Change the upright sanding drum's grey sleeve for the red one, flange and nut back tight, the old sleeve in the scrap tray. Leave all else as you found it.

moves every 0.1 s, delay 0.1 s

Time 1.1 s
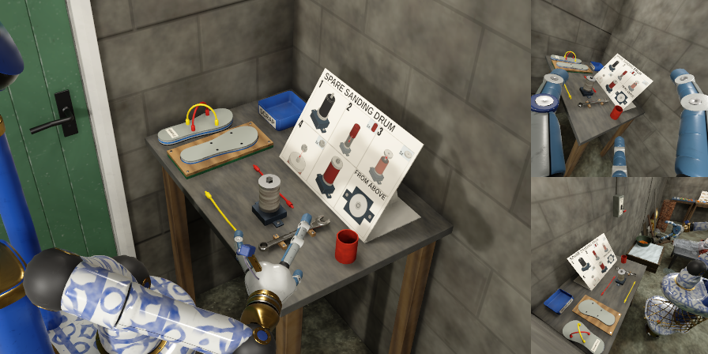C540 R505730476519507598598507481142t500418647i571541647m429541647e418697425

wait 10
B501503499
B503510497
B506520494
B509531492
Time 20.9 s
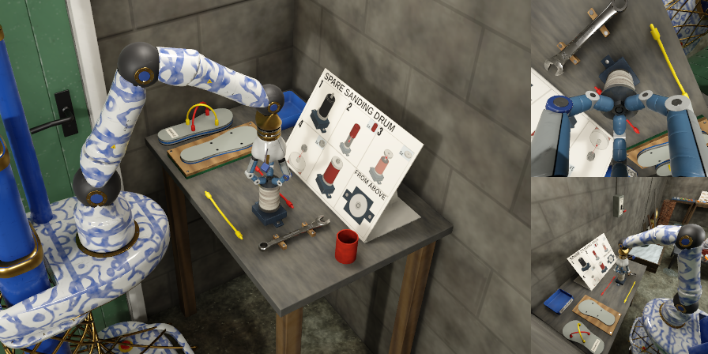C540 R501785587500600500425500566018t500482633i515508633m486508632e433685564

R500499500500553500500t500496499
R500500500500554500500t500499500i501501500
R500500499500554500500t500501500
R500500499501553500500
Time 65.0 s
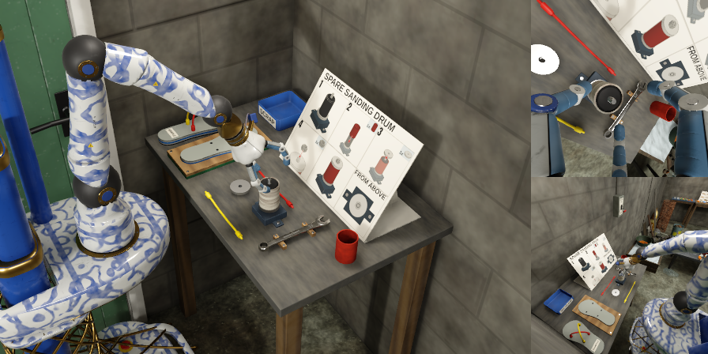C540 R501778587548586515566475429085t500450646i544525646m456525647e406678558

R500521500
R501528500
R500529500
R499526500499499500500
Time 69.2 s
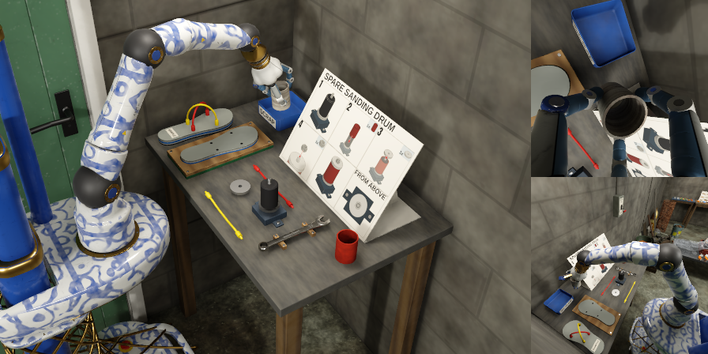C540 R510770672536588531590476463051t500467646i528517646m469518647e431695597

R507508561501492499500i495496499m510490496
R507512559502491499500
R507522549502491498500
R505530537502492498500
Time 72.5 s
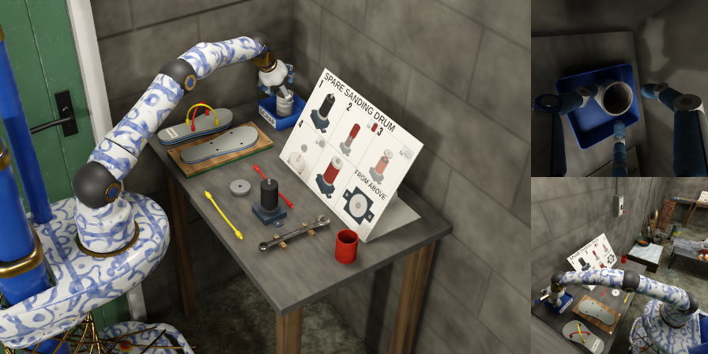C540 R513791706533586538594474480068t500458646i536521646m463521647e443727619

R482486451499509501500
R478495442499510501500
R478498440499510502500
R478499440498510502500
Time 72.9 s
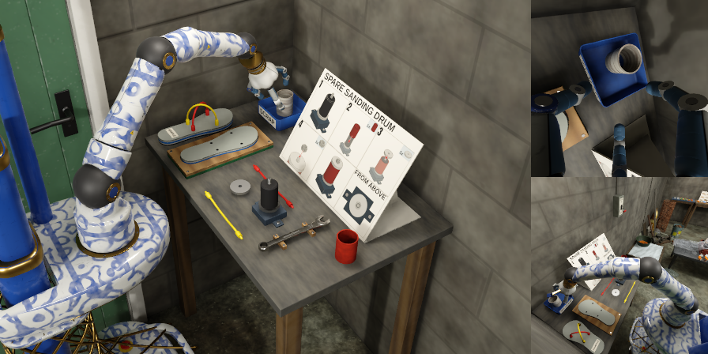C540 R505785686536587534591474469083t500450646i543524646m457525647e434705609

R479500440498510501500
R483500439498510501500
R489500438498511501500
R500500438498511501500
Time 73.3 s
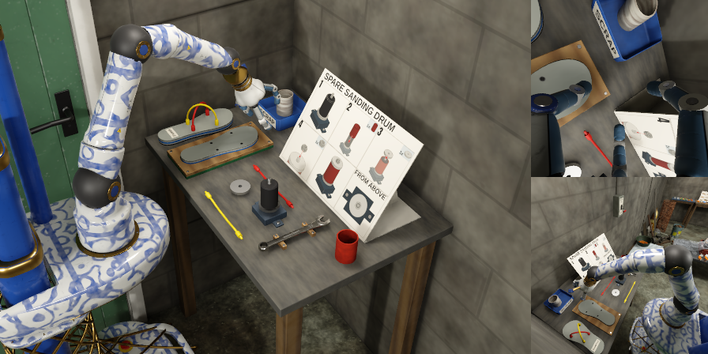C540 R498785661540587528586475456084t500450646i543525646m457525647e422691596

R509500438499511501500
R519500440499510501500
R525499441499510500500
R529500443499510500500
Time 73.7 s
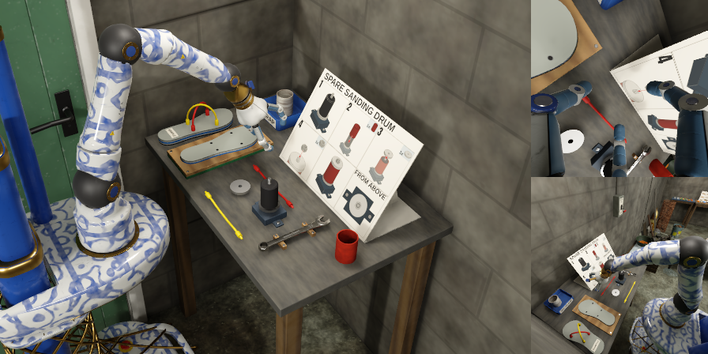C540 R502785635543588521579475444084t500450646i543525646m457525647e419685585

R530500444499510499500
R531499444499510499500
R530499444499510499500
R530499444500510499500
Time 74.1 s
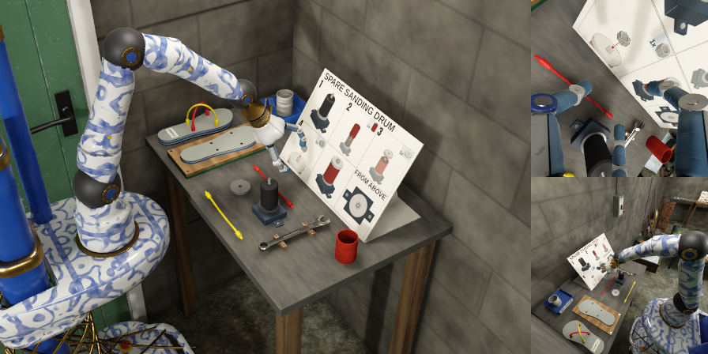C540 R515784611546587515570474434084t500450646i543525646m457525647e422684578

R530500444500510498500
R530500444500510498500
R530499445500509498500
R530499444500510498500
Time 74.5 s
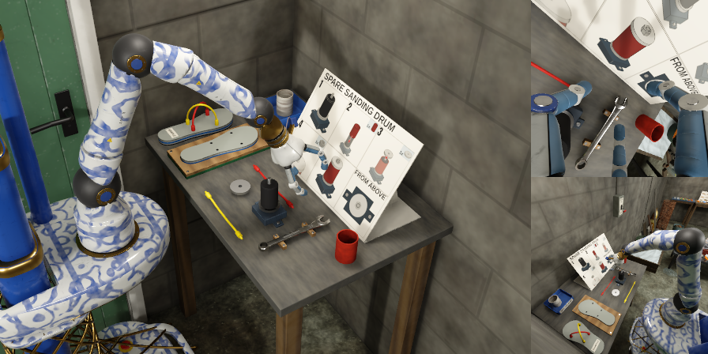C540 R527784588550586508560473424084t500450646i543525646m457525647e428684573

R530499444500510498500
R529500445501509498500
R529500445501509497500
R528501447501509497500
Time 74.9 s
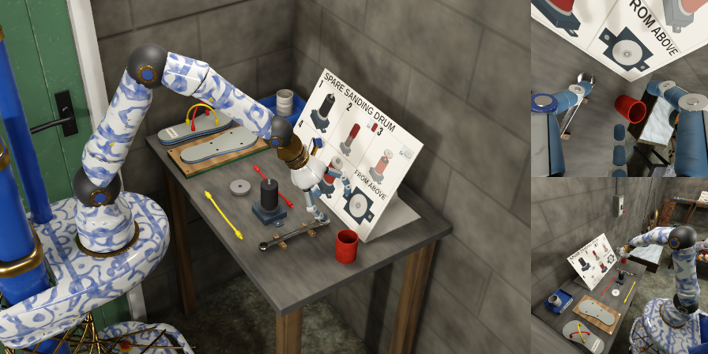C540 R540784564552585503548473417084t500450646i543525646m457525647e437687567

R524504454500509497500
R517510468500507497500
R508514485500505498500
R502510495
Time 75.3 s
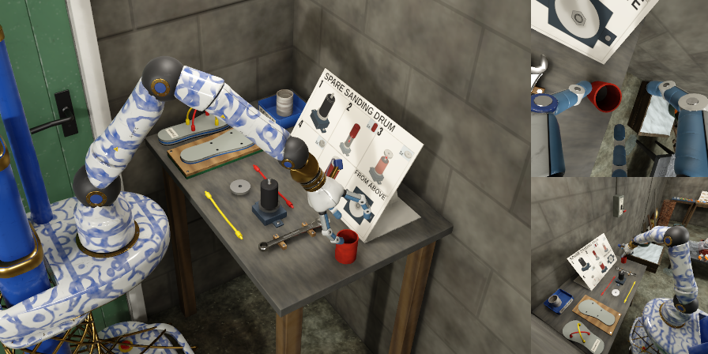C540 R549787548555583497538472412084t500450646i543525646m457525647e445691561

R500504499500501499500
R500500500
hold
R500501501
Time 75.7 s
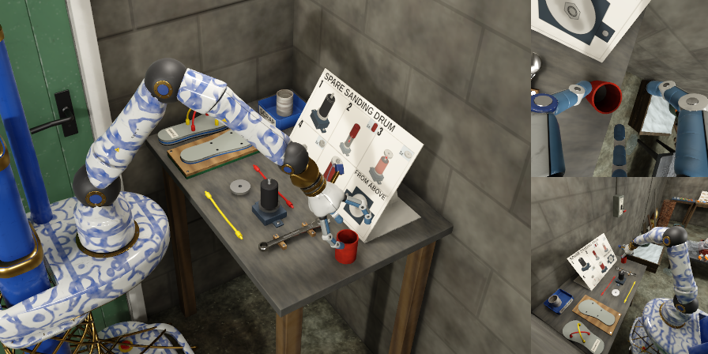C540 R549789547556583497536472411084t500450646i543525646m457525647e447692561

R500510502
R501520503500499500500
R501527503
R500529501
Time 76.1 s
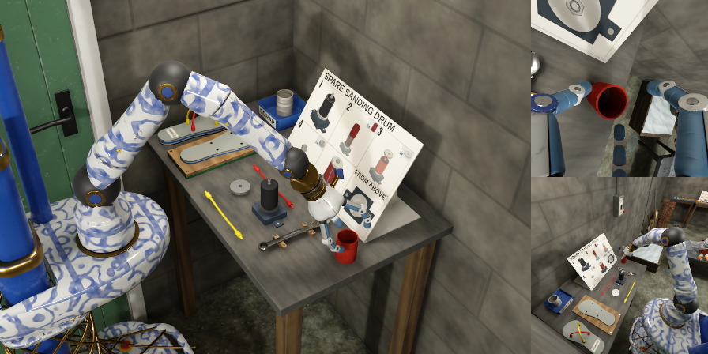C540 R549795548556583497537472411084t500450646i543525646m457525647e449694560

R499526500
R500519500500499500500t500503500i497499500m502499500
R500510500t500505500i495498500m504498500
R500503500500500500500t500505500
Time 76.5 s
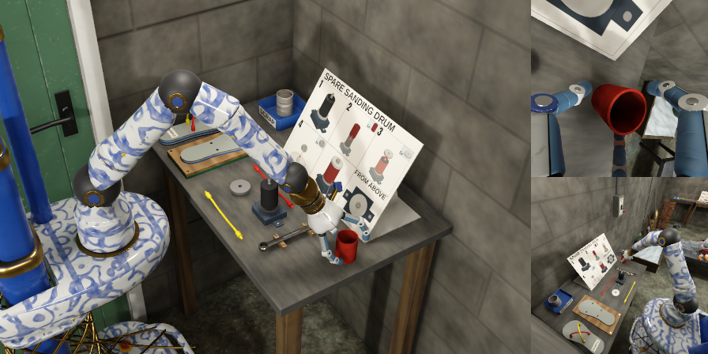C540 R549804548556583497537472411082t500451646i542524646m457525647e454698558

Rt500505500i496497500m504498500
Rt500505500i496497500m504498500
Rt500505500i496497500m504497500
Rt500505500i496498500m504497500
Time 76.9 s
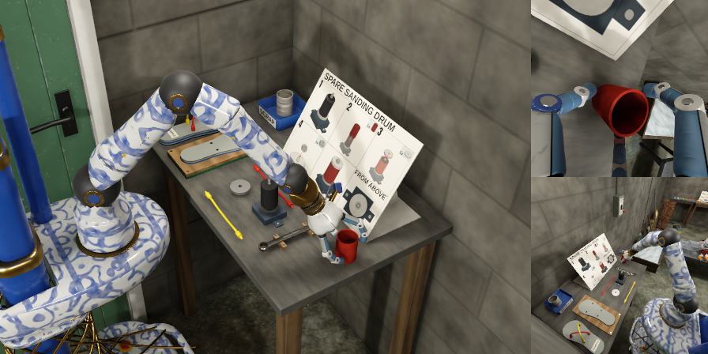C540 R549804548556583497537472411070t500457646i537521646m462522647e454698558

Rt500505500i496498500m504497500
Rt500505500i496498500m505498500
Rt500505500i496498500m505498500
Rt500505500i496498500m505498500
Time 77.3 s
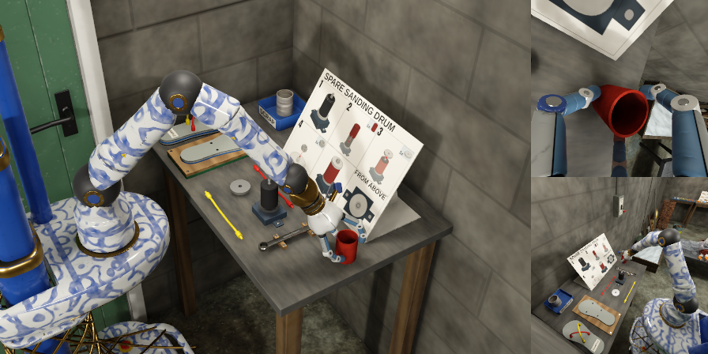C540 R549804548556583497537472411059t500463647i533519646m467519647e454698558

Rt500501500i498499500m502498500
Rt500504499i494496499m506496498
Rt500507498i490494497m511493497
Rt500509497i489494496m512493496
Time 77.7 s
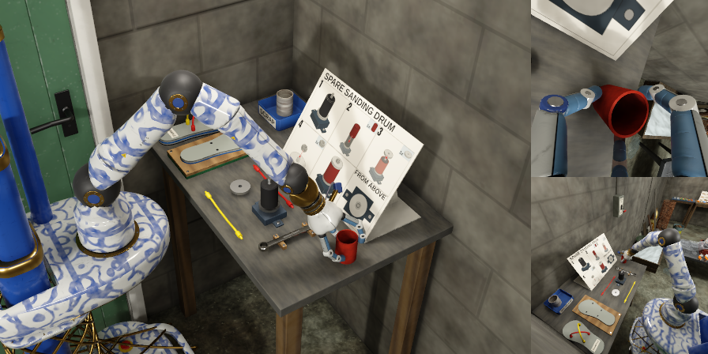C540 R549804548556583497537472411056t500465647i531518647m468519647e454698558

R500498500i491496497
R500489500i493497498m510492497
R498478502500499500500m510491497
R491467508500497501500i495498499
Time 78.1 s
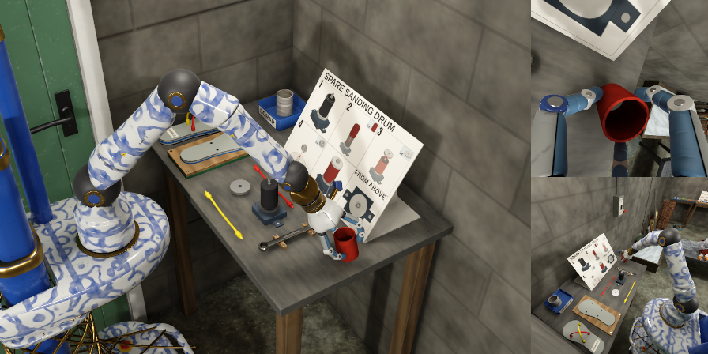C540 R549802548556583497537472411052t500466646i527515645m469519646e453697558

R482462515499495502500
R472462523499494503500m509490497
R465465529500494503500
R462469531500494503500
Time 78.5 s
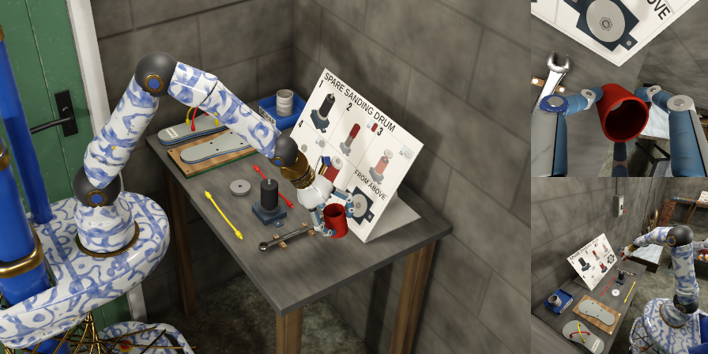C540 R540786556554584500544472415052t500466646i527516645m469519646e442689562

R461470533500494504500
R460470533500494504500
R460470533500493504500i495499499m509490496
R460471533500493503500
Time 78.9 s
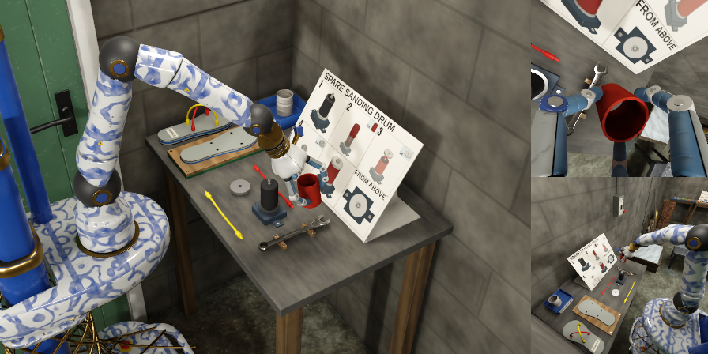C540 R524774569550586505553474419052t500466646i527515645m469518646e423681564

R460472533500493503500
R459476534500493504500
R461484533500492504500
R473506523500492503500
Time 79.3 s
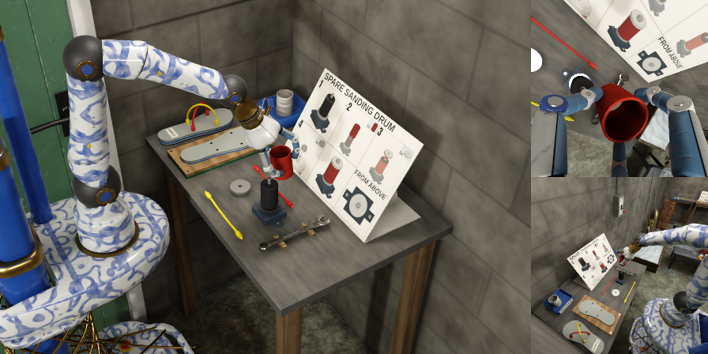C540 R507763583546588510562476425052t500466646i526516645m468518646e407678558

R487526511500494503500
R497531504500497502500i497499499m509490497
R500523501
R499511500500499500500
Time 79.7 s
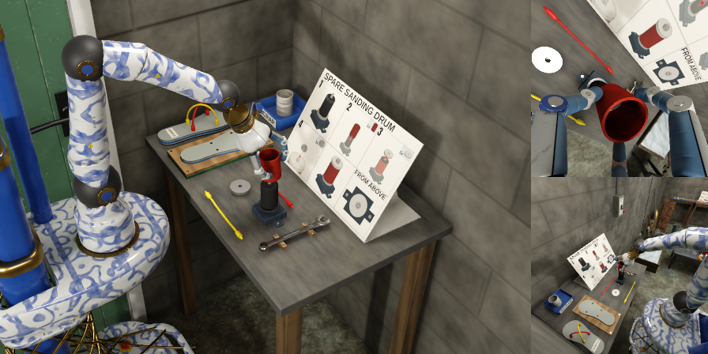C540 R502772588543589512567477429052t500466646i527516645m468518646e406678558

hold
R500500500
hold
R500500500i498499500
R500502500499500502500
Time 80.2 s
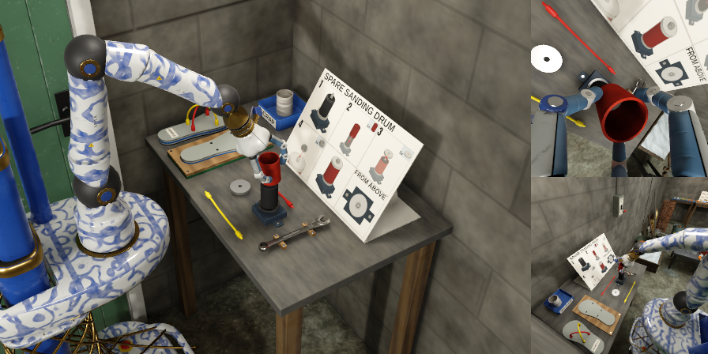C540 R502774588543589513568477430052t500466646i526516645m468518646e407678559

R500504501498500504500
R500505501497500504500
R500506501
R500506500499500502500
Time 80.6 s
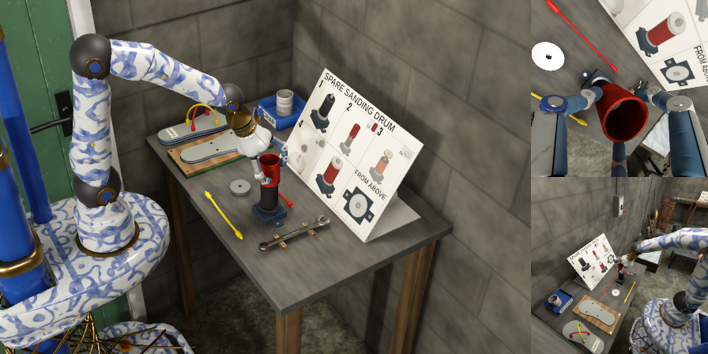C540 R502776588539592510569478431052t500466646i527516646m468518646e409678561

R500506500
R500506500499500501500
R500505500
R500504500
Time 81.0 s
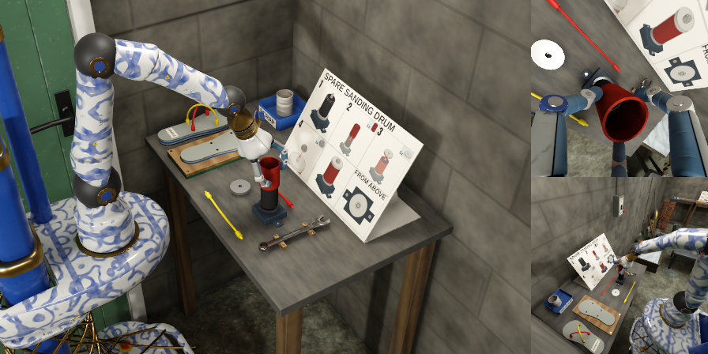C540 R502778588537592509569479431052t500466646i527516646m468518646e411678562

R500503500
hold
hold
R500508500
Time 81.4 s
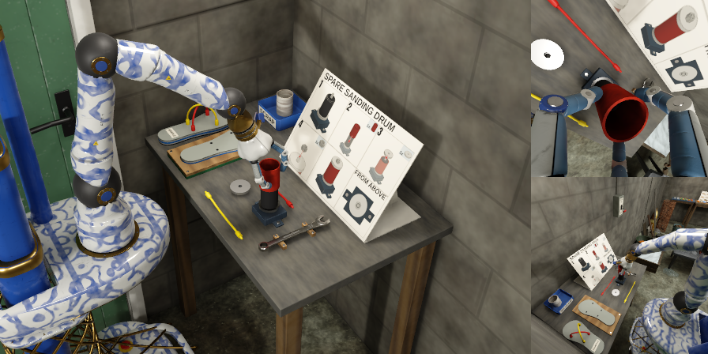C540 R502779588537592509569479431052t500466646i527516646m468518646e412679563

R500517500
R500523500
R500523500
R500522499
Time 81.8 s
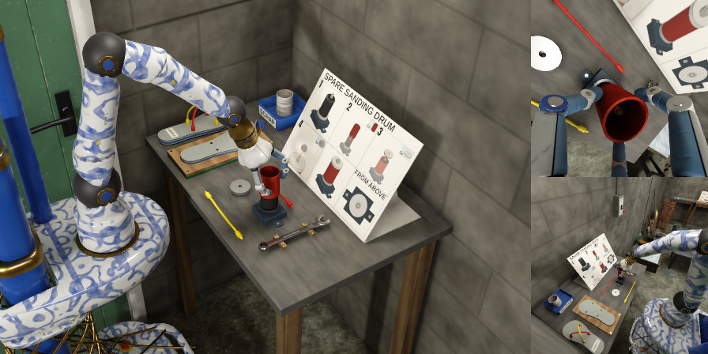C540 R502787588537592509569479431052t500466646i527516646m468518646e415679565

R500519500
R500514500i499498499
R499510500500499500500t500506499m507492498
R500506500t500502500i499500500m503497500
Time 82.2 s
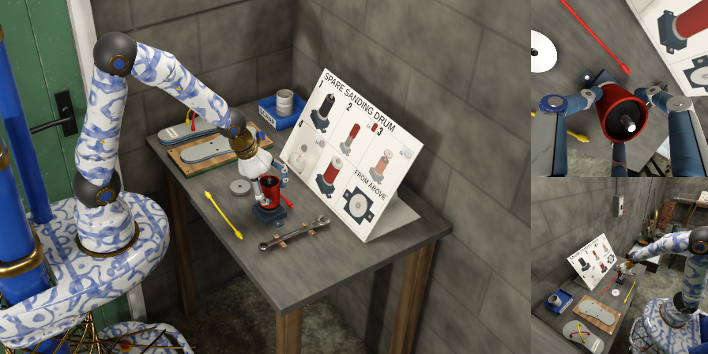C540 R502794588537592509569479431052t500466646i527516646m468518646e420681567

R500502500500501500500t500499500i500501500m499500500
Rt500499500i501501501m499501500
Rt500498499i502501500m499501499
Rt500498500i503502500m498501500
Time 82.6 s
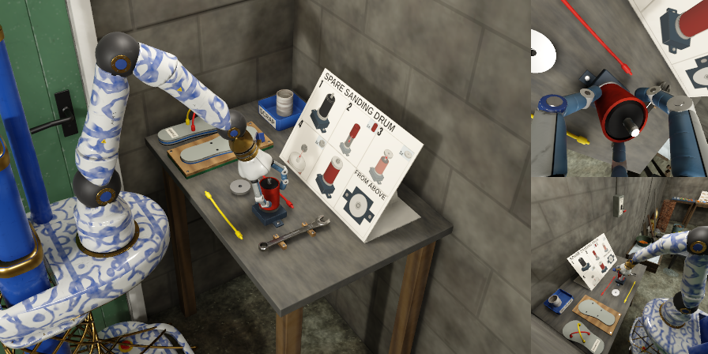C540 R502795588537592509569479431056t500464646i528517646m466519647e421681568

Rt500494500i507504500m495502500
Rt500494500i508505500m495503500
Rt500495500i507504500m497502500
hold
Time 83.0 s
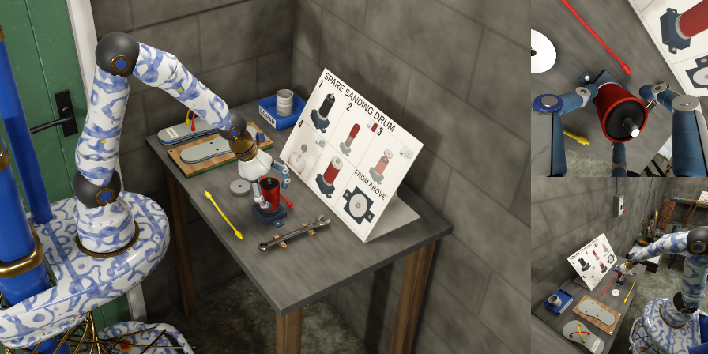C540 R502795588537592509569479431068t500458646i534521646m462521646e421681568

R500497500
R500487500
R500474500500499500500
R500460500498495501500i501500501
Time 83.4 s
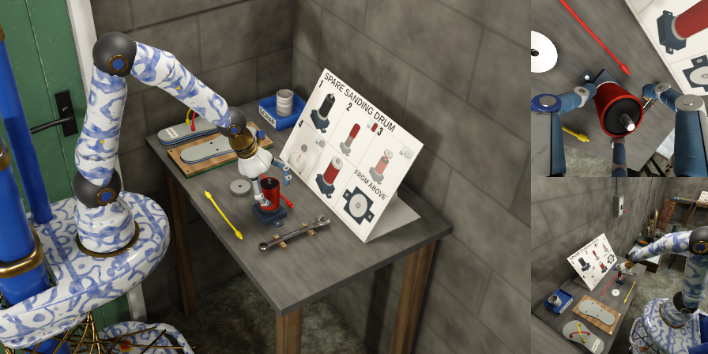C540 R502791588537592509569479431071t500457646i537522646m462522646e419681567

R497453503495490504500i500499500m501500500
R485458518492484507500t500504500i495497500m506497500
R471469534491480509500t500500501i500499500m501500500
R463485544491478510500
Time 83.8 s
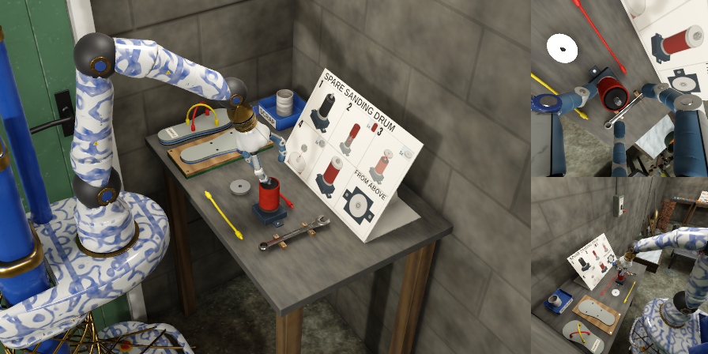C540 R497774592530595507581479446067t500458646i536521646m464521646e411678562

R461501546491477511500
R467523539492475512500i501501500
R476542529493474512500
R488553516495476511500
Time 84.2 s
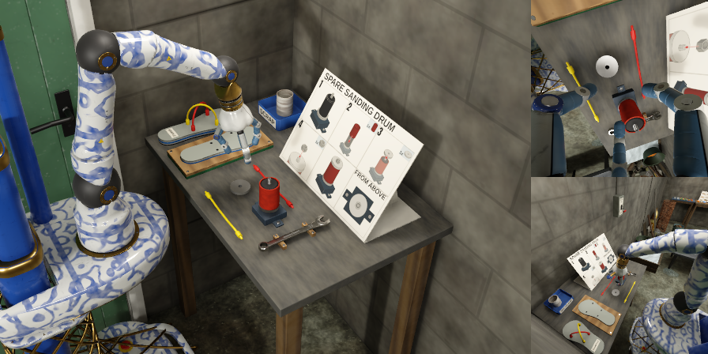C540 R482778609514599503597487478070t500457647i537521646m463521646e412679566

R496554506497481509500
R500543500498486507500
R500529499499491505500
R500515500500495502500
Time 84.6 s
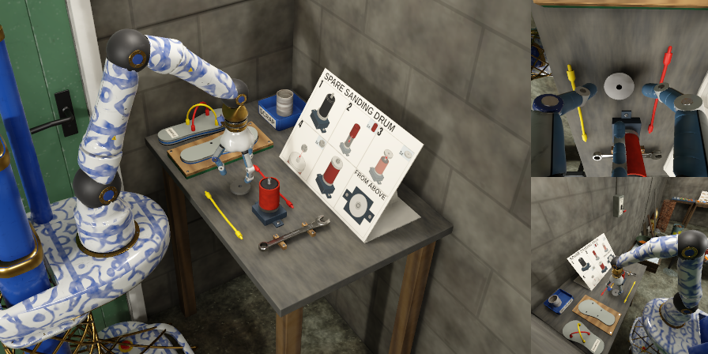C540 R480798612501600500600499504070t500457647i537522646m463522646e424684577

hold
hold
hold
hold
R500508500
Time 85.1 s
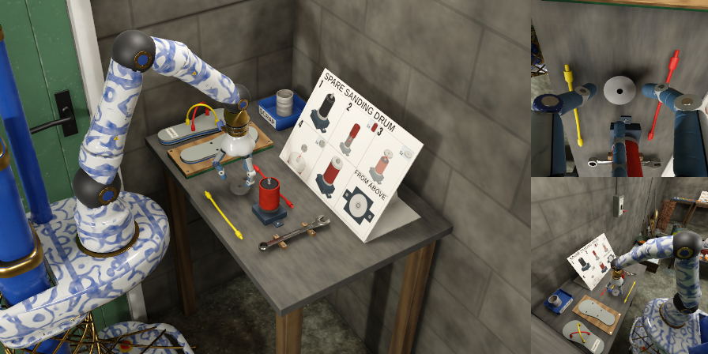C540 R480800612500600500600500507070t500457647i537522646m463522646e427685579

R500516500
R500519500
R499517500
R499514500
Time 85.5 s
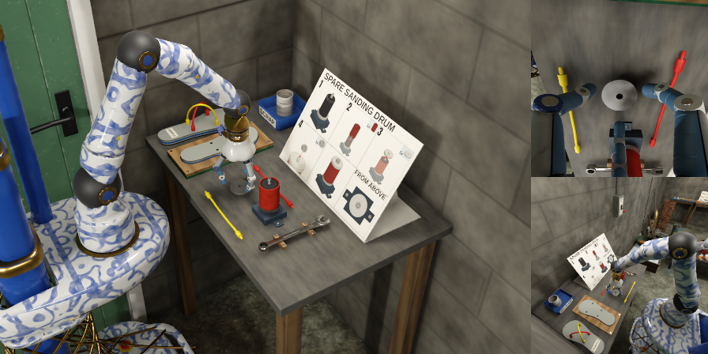C540 R480806612500600500600500507070t500457647i537522646m463522646e430687581

R500512500500499500500t500503499i498499500m502499500
R500507500t500506499i496498500m504498500
R500503500500500500500t500505500
Rt500504500i496498500m504498500
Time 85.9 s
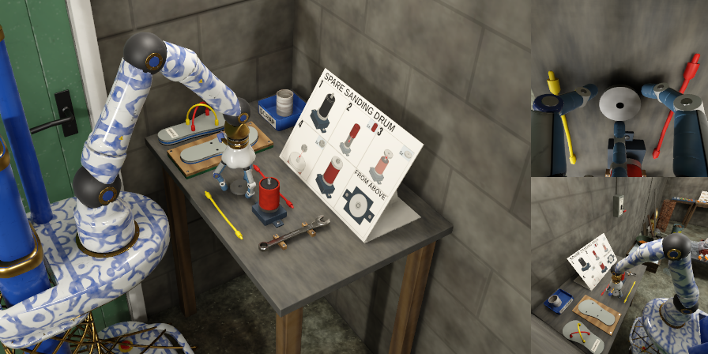C540 R480811612500600500600500508066t500459646i536521646m464521646e432689583

Rt500504500i496498500m504497500
Rt500505500i496498500m504497500
Rt500505500i496498500m504498500
R500499500500501500500t500504500i496498500m504498500
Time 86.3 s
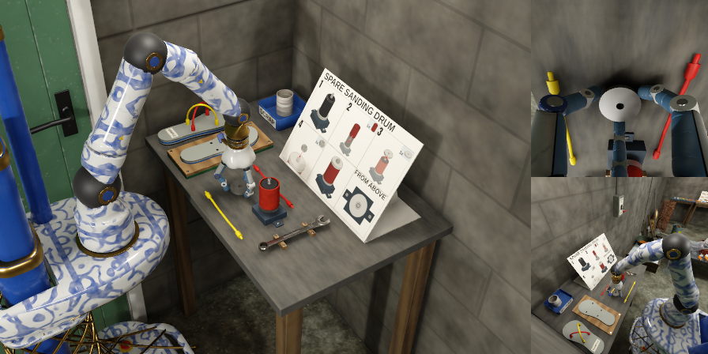C540 R480811612500600500600500507056t500465646i531518646m469518646e432689583

Rt500501500i498499500m502499500
Rt500504498i494496498m506496498
Rt500508497i490494496m511494496
R500498500t500509497i489493496m512493496
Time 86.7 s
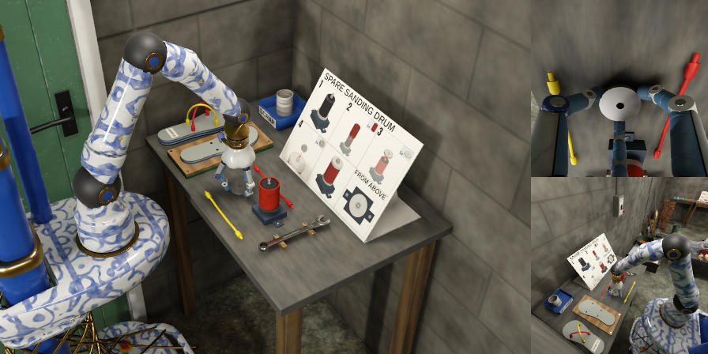C540 R480811612500600500600500507053t500467647i530518647m470518647e432689583

R500489500500499500500m511494497
R500477499
R500462499500497500500
R500452499500496500500
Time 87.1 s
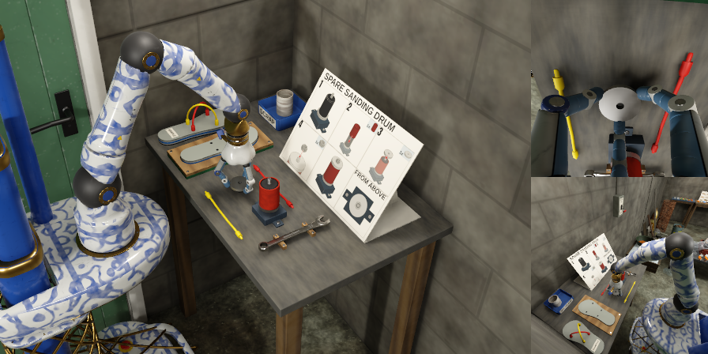C540 R480806612500600500600500507051t500467646i530517646m471517646e430687581

R504445496500495500500
R509444490500495500500
R518450479500495501500
R526458469499494501500
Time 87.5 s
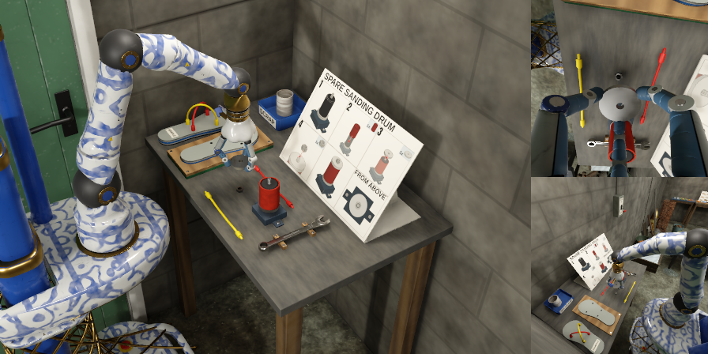C540 R482784610501600500599499514051t500467646i530517646m471517646e421682573

R533469461499494501500
R534479458499494500500
R530497463500494500500
R524513471500495500500
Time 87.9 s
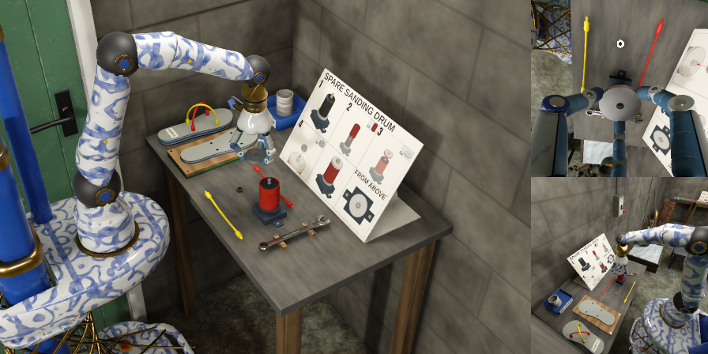C540 R494771595500600500597500522051t500467646i530517646m471517646e422681568

R514521484499496500500
R505520494t500508498i489495497m510493497
R500512499
R500504500500500499500
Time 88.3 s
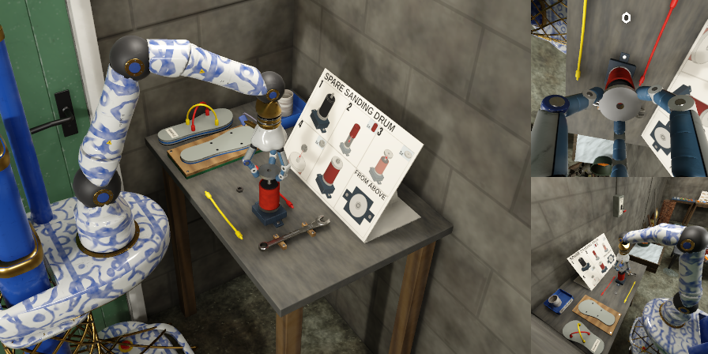C540 R501777587499600500596501528051t500467646i530517646m471517646e428683569

hold
hold
R500501500
R500503500
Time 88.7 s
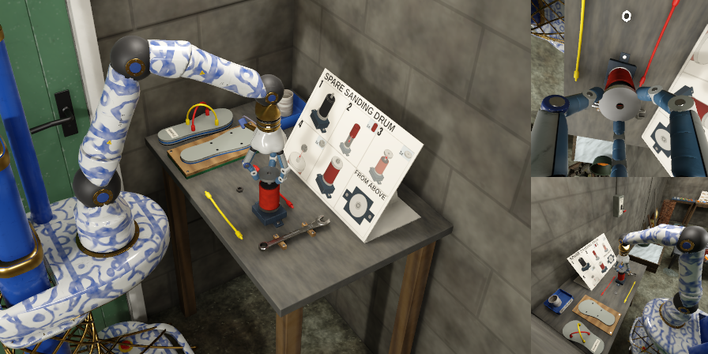C540 R501779587500600500596500528051t500467646i529517646m470516646e428684569

R500505500
R499505500
R499506500
R500506500
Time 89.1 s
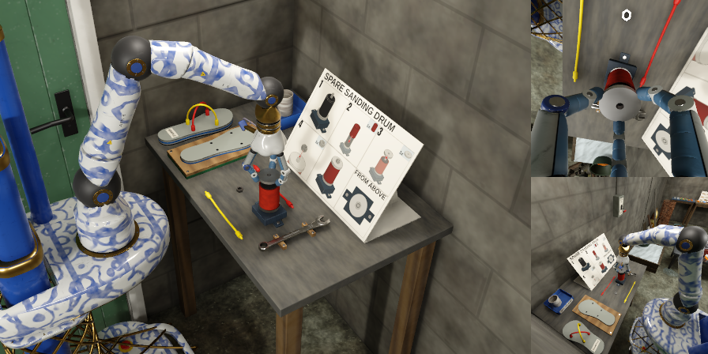C540 R500780587500600500596500528051t500467646i529517646m470516646e429684569

R500506500
R500505500i491493497
R500505500
R500506500
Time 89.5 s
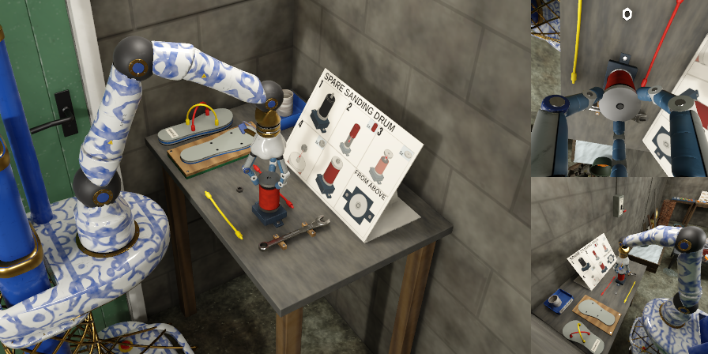C540 R500783587500600500596500528051t500467646i529517646m470516646e430684570

R500506500
hold
hold
hold
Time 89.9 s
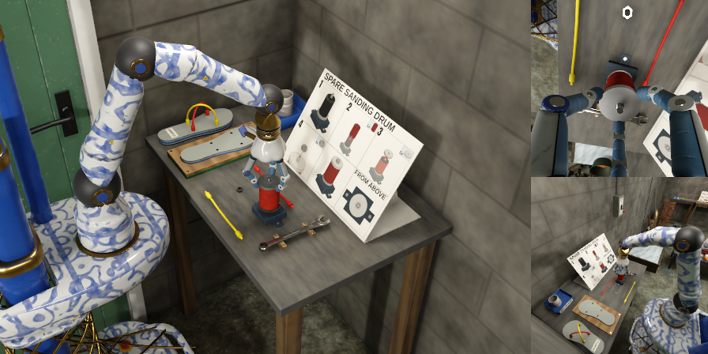C540 R500785587500600500596500528051t500467646i530517646m470516646e430685570

Rt500506499i492496499m509495498
Rt500493503i503502502m498502502
Rt500474505i521512505m482511504
Rt500460502i532518502m464521501
Rt500460497i533519499m467519499
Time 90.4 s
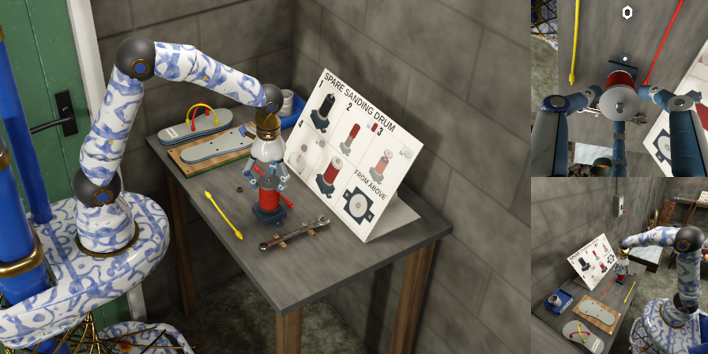C540 R500785587500600500596500528065t500458650i535520649m466519649e430685570

Rt500476496
Rt500489497i513508497m488507497
Ri506504498
hold
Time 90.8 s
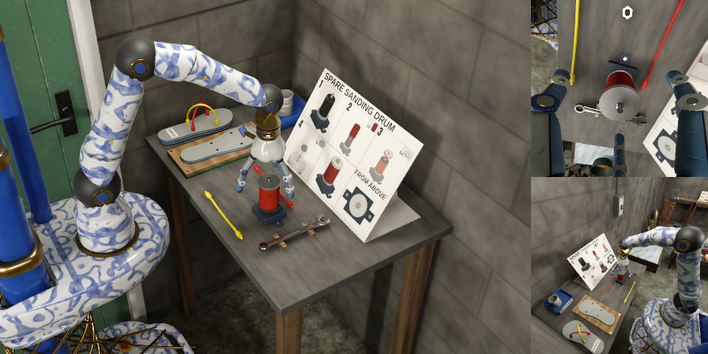C540 R500785587500600500596500528141t500419647i568539648m433538648e430685570

hold
R500490500500496500500t500508500i496498500m504498500
R499482502500491500500t500513500i491495500m510495500
R498487511500480500500i491495499m510495499
